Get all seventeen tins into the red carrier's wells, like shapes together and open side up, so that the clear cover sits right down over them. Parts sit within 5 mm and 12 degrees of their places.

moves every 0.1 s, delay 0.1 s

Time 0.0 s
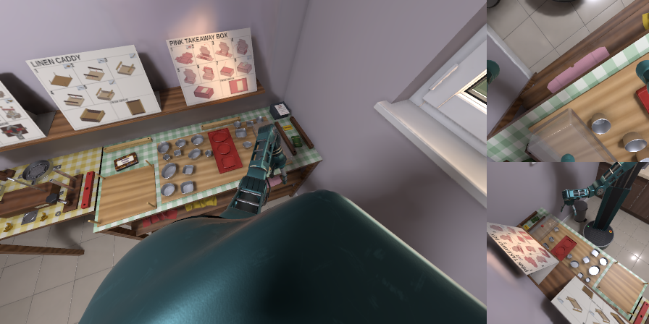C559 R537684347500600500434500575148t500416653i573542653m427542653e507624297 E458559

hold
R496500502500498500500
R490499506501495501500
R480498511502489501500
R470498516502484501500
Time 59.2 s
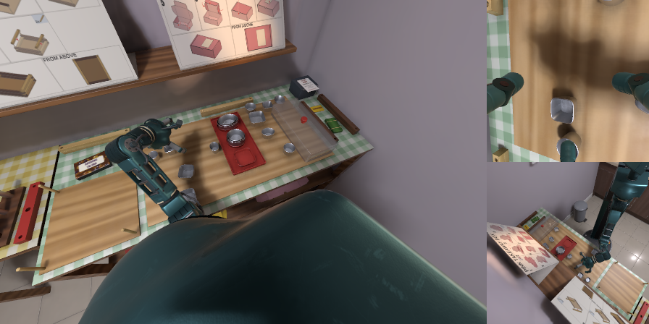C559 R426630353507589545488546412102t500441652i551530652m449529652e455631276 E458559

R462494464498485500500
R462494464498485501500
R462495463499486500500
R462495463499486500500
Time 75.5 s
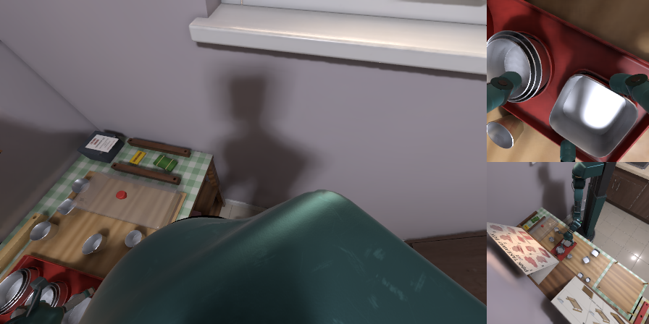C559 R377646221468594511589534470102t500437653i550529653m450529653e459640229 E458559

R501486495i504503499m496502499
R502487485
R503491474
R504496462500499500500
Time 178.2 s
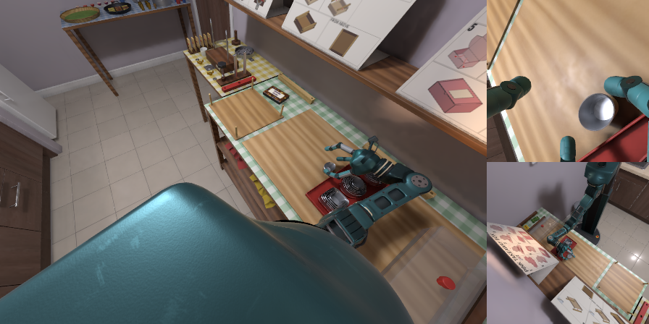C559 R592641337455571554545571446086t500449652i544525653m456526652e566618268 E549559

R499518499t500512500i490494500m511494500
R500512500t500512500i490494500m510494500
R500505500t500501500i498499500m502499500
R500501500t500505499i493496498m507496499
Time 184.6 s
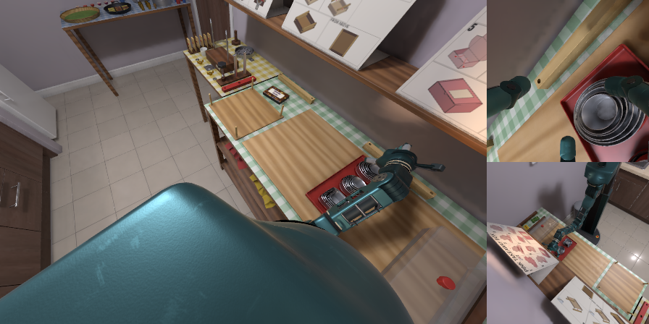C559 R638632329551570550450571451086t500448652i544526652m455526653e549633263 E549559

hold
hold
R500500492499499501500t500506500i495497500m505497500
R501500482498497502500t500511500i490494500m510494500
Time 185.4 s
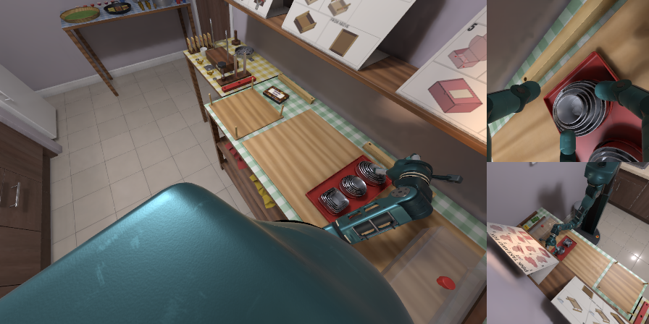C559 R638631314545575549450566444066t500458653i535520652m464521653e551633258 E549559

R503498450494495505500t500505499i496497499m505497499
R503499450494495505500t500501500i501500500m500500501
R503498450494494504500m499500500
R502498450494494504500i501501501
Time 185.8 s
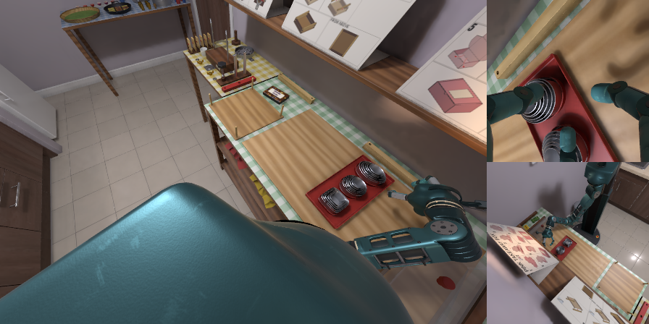C559 R639630292535581546450558435057t500463652i532518652m468518652e556632248 E549559

R502499450494495505500
R503498450494495505500
R503498450494494504500
R502499450494494504500
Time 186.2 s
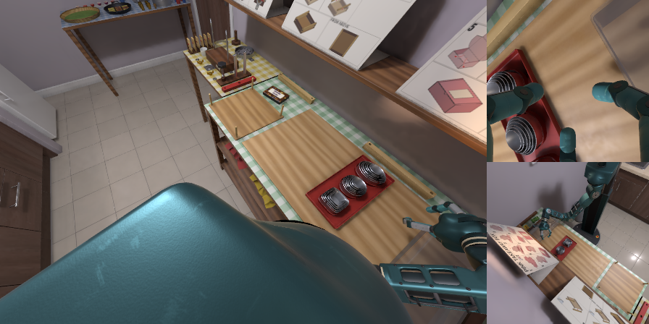C559 R639630270527587541453549427059t500463652i533519652m467519652e562628238 E549559

R502499450494495504500
R502498451494495503500
R502498455494495503500
R502499460494496503500
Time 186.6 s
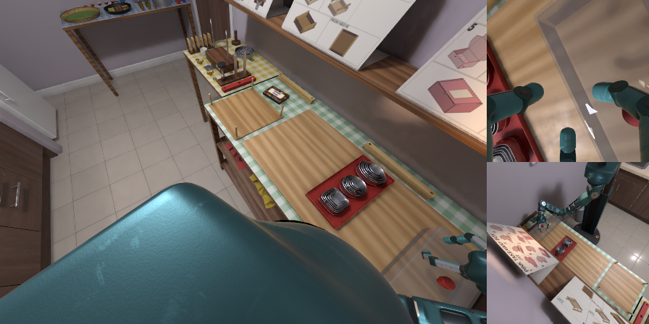C559 R640629248519591536457540419059t500463652i533519652m467519652e567622228 E549559

R501500469495497502500
R501500479497498502500
R501500490
hold
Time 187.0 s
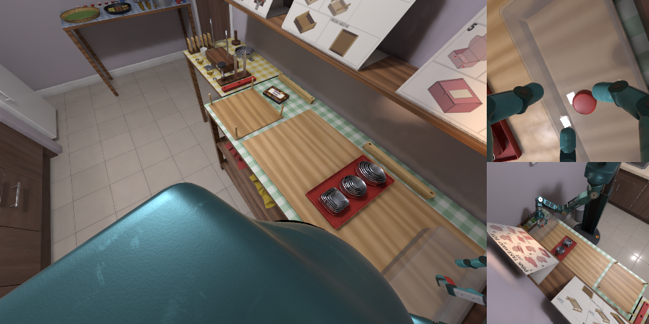C559 R640629236515594531459534415059t500463652i533519652m467519652e571616221 E549559

hold
hold
hold
R500510501t500502500i498499500m502499500
R500519501t500507500i493496500m507496500
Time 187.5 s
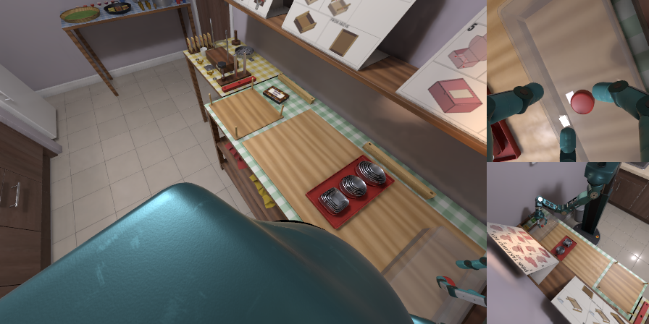C559 R640630236515594531459534415059t500463652i533519652m467519652e571616220 E549559

R500517501t500511500i490494500m510494500
R499511500t500511500i490494500m510494500
R500505500t500511500i490494500m510494500
R500502500t500502499i496497498m504498498
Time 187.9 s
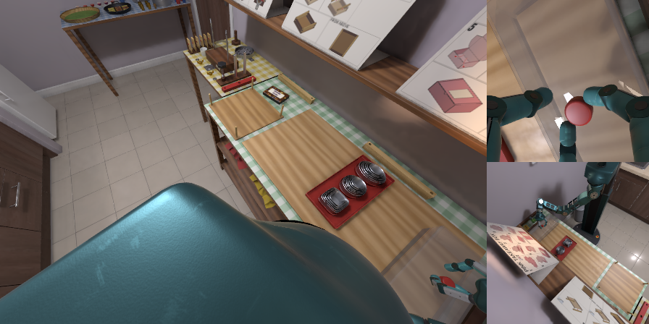C559 R640636236515594531459534415036t500475652i523513653m477513652e569619221 E549559

Rt500503498i493496496m506496496
Rt500505497i488493494m511494494
Rt500506497i488493494
hold
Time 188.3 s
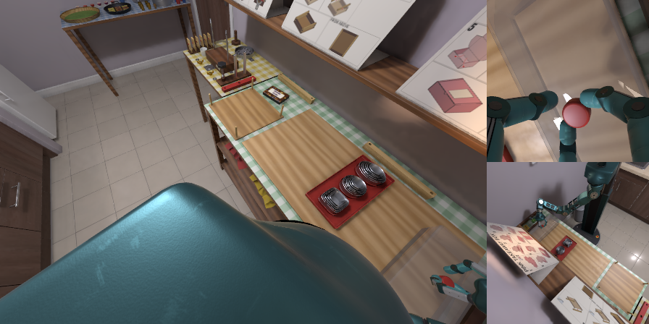C559 R640636236514594531459534415028t500481650i520512651m480512651e569619221 E549559

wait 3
R499498501
R498492504
R496486510
R492484522
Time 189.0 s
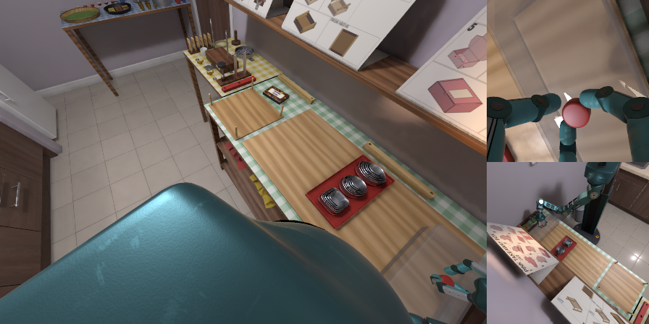C559 R639635237514594531459534415026t500483648i520512651m479512651e569619222 E549559

R488485533
R484486542
R483485547
R482485550
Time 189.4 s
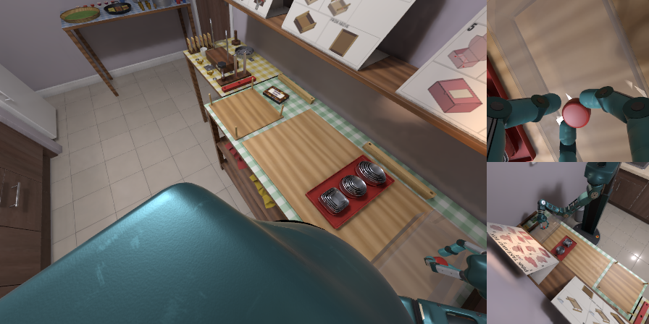C559 R635629250515594531459534415026t500483648i520512651m479512651e568621228 E549559

R482485549
R482485549
R482485549
R482486549
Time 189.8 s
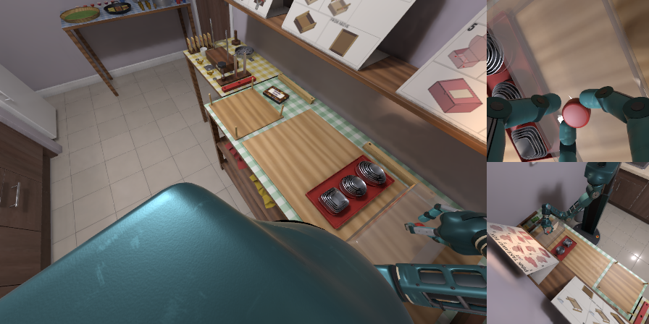C559 R628624269515594531459534415026t500483648i520511651m479512651e567623240 E549559

R482487549
R482491550
R482496550
R482498547
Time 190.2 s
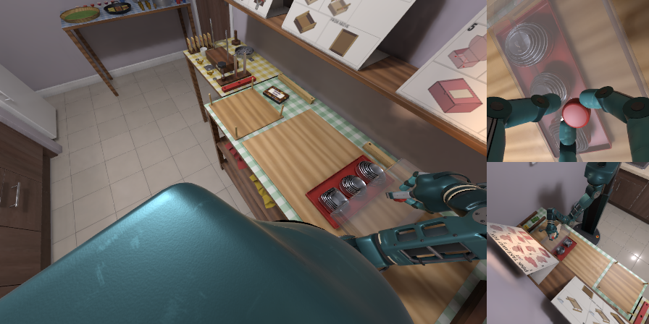C559 R620618294514594531459534415026t500483648i520511651m479512651e566623253 E549559

R484499542
R488499532
R492499521
R496499510
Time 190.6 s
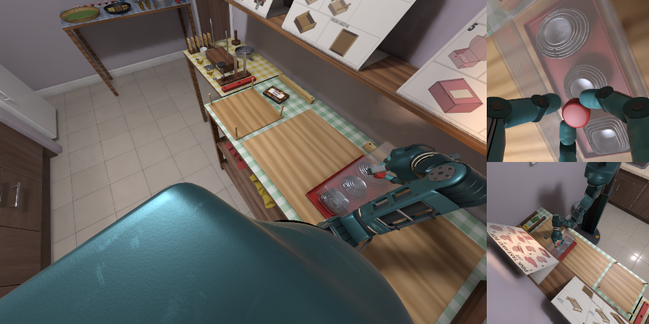C559 R614618312514594531459534415026t500483648i520511651m479512651e563623264 E549559

R499499503
R500499500
hold
hold
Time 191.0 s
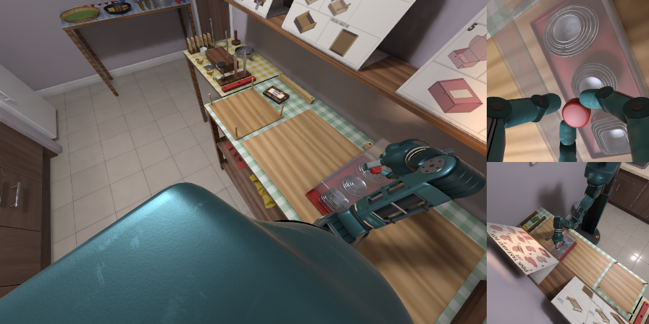C559 R613618315514594531459534415026t500483648i520511651m479512651e562623266 E549559

hold
R501504498502500500500
R502510497503501501500
R502515497504500501500
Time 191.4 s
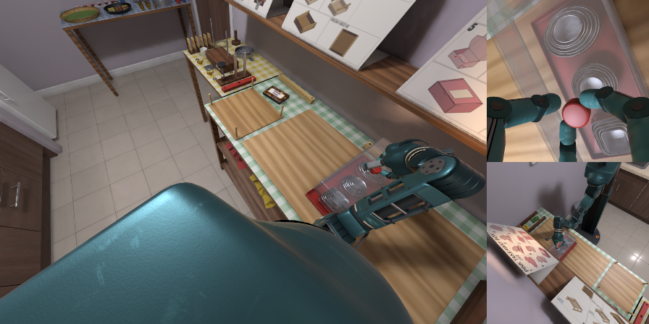C559 R613618315515594532459535416026t500483648i520511651m479512651e562623265 E549559

R501516497505500501500
R500517498504500501500
R501517498503500500500
R500514499502500500500
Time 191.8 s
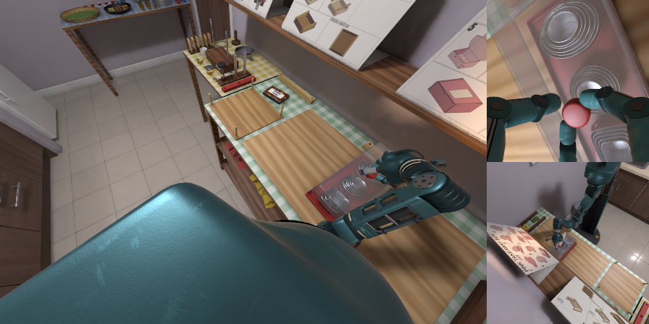C559 R613625314513592538458540418026t500483648i520511651m479512651e557628261 E549559

R499510500
R497506498m511494495
R496503497
R498503498499500501500
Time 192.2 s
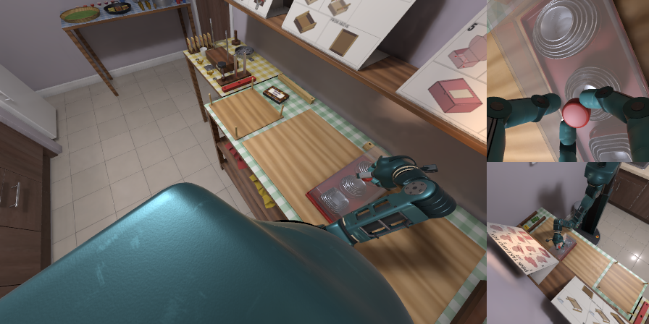C559 R613630313513591539458541419026t500483648i520511651m479512651e554631259 E549559

R501504500498500503500
R504503498
R504501496499500500500
R501502498497500498500
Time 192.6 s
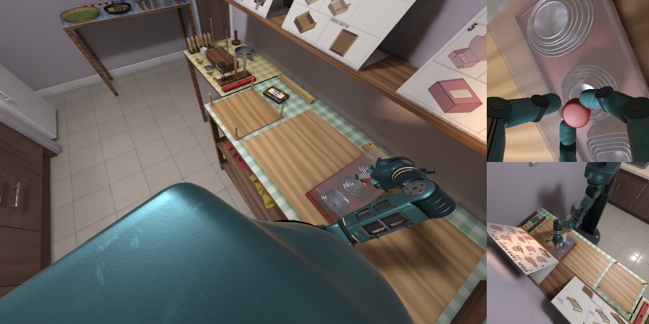C559 R613632313511592538457538418026t500483648i520511651m479512651e555631259 E549559

R498504503496500497500
R497506506495500497500
R498506506496500498500
R499504504498500499500
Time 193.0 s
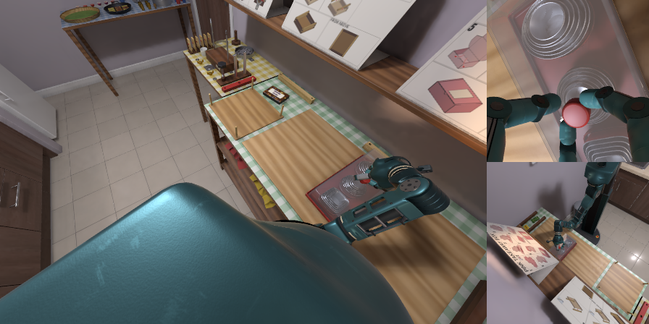C559 R613634313514593533459536416026t500483648i520512651m480512651e554631260 E549559

R499501501499500499500
hold
hold
hold
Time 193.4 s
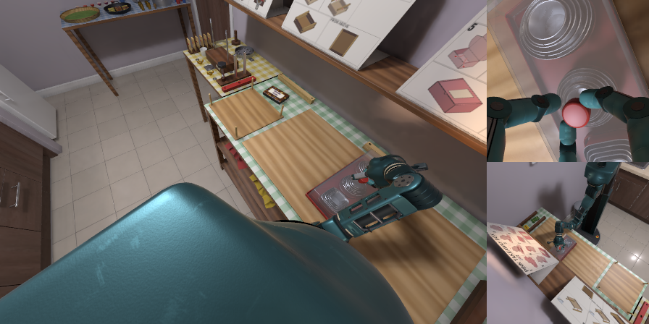C559 R613635314515594531459534415026t500483648i520512651m480512651e553631261 E549559

hold
R500498500i490494495
Rt500494502i496498498m504498498
Rt500484503i507504500m493504500
Rt500478504i515508501m486508501
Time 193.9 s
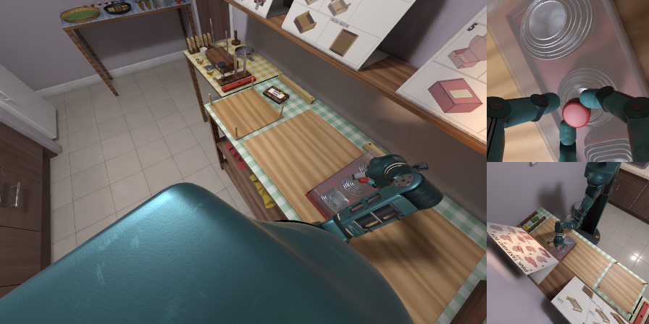C559 R613635314515594531459534415029t500480649i521512651m479512651e553631261 E549559

R500497500t500482502i516509501m485509501
R500496500t500490501i511506501m490506501
R500494500i504502500
R500491500
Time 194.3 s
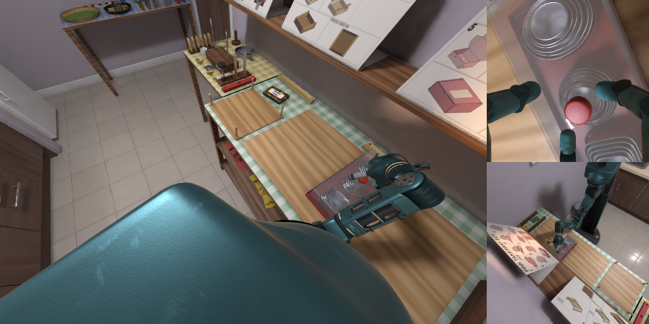C559 R613634314515594531459534415065t500459652i536521652m465520652e553631261 E549559

R499481498
R498469495
R497461493
R496459491
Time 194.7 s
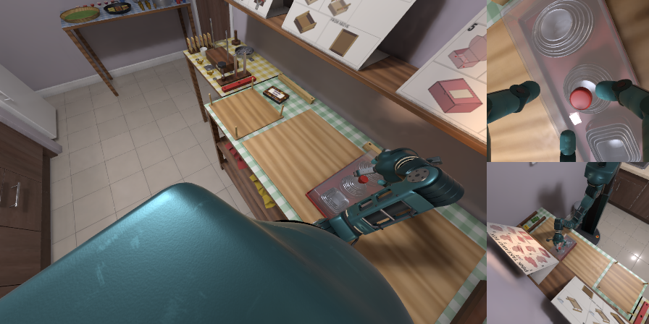C559 R613624313515594531459534416066t500459652i536521652m464521652e557628263 E549559

R496466492
R497476494
R498487497
hold
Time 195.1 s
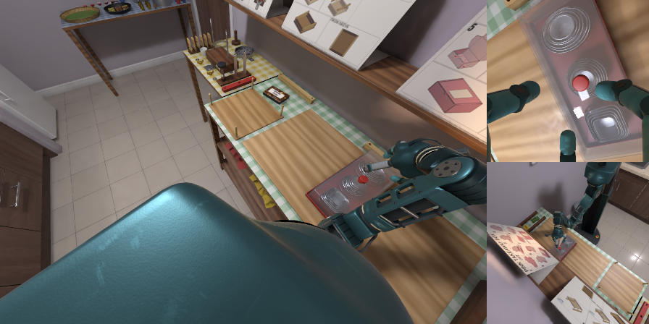C559 R611611310515594531459534416066t500459652i536521652m464521652e565620265 E549559

hold
hold
hold
hold
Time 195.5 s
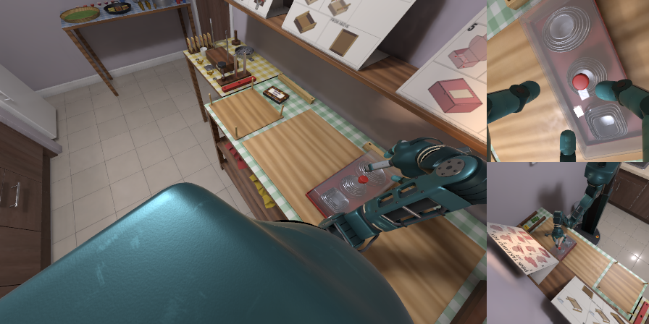C559 R611610310515594531459534415066t500459652i536521652m464521652e566620265 E549559

hold
hold
hold
hold
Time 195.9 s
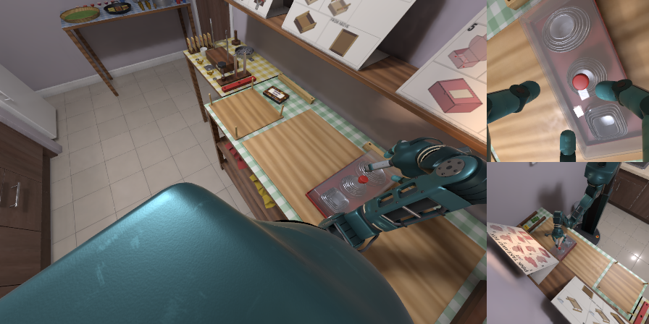C559 R611610310515594531459534415066t500459652i536521652m464521652e566620265 E549559

done
